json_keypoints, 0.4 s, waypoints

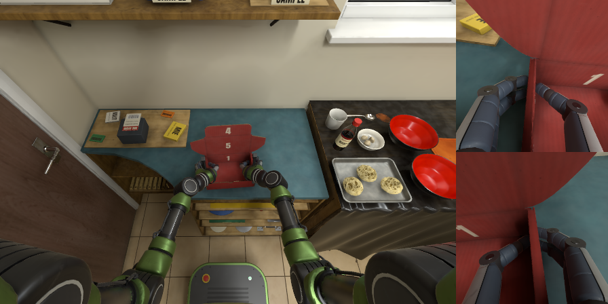R 603 -105 32, 78 1 -62, 4 -100 3, 3, tips 0 -8 143, 12 12 145, -12 12 145. L 586 99 38, 79 7 -61, 8 -100 -1, 9, tips 0 13 144, 12 -13 146, -12 -14 144. Base. Head 0 57. Camera 96 1 906, 54 0 -84, 0 -100 0
{"right": {"points": [508.9, -107.0, 106.9, 602.4, -93.7, 32.0, 603.4, -116.8, 32.7], "thumb": [0.0, -7.7, 142.6], "index": [11.5, 12.4, 145.4], "middle": [-11.5, 12.5, 145.1]}, "left": {"points": [491.3, 90.9, 111.4, 587.3, 84.4, 38.2, 585.0, 113.3, 38.4], "thumb": [0.0, 12.7, 144.1], "index": [11.5, -13.2, 145.9], "middle": [-11.5, -13.6, 144.4]}, "base": [0.0, 0.0, 0.000], "head": [-0.001, 1.000]}

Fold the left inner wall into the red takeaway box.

{"right": {"points": [504.7, -109.1, 93.0, 600.7, -93.7, 22.0, 601.9, -114.1, 22.1], "thumb": [0.0, 14.1, 129.0], "index": [11.5, -8.3, 135.6], "middle": [-11.5, -5.8, 137.1]}, "left": {"points": [491.4, 91.0, 95.8, 589.1, 86.6, 25.2, 587.2, 111.4, 25.3], "thumb": [0.0, 9.7, 143.1], "index": [11.5, -9.2, 144.3], "middle": [-11.5, -14.8, 145.3]}}
